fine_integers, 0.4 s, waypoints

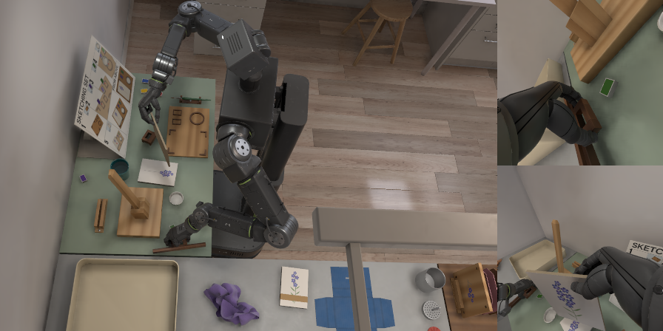R 355 50 331, -41 62 -67, 86 51 -5, 1, tips 12 31 104, 19 45 105, 5 44 105, -8 36 47, -18 35 43. L 209 380 32, -7 27 -96, -96 -28 0, 55, tips 13 -4 104, 20 -72 105, 5 -72 105, -9 -36 47, -18 -36 43. Base. Camera 124 874 1712, -8 -46 -89, -98 -10 14
35460,5007,33092,-11929,-20305,-4600,135,1239,3059,10377,1926,4470,10532,502,4438,10507,-811,3572,4717,-1845,3545,4290,20873,38029,3233,-23589,17767,3304,5484,1326,-424,10443,2041,-7156,10529,503,-7180,10531,-852,-3550,4711,-1839,-3550,4266,0,0,0

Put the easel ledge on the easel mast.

35456,4994,33119,-11923,-20295,-4603,0,1361,4419,9884,1778,3753,10209,464,3880,10253,-815,3581,4696,-1823,3551,4299,20910,37956,2512,-23563,17763,3362,4016,1427,-2429,10257,1879,-6160,10518,480,-6283,10402,-872,-3521,4751,-1809,-3553,4251,-9,-2,-1
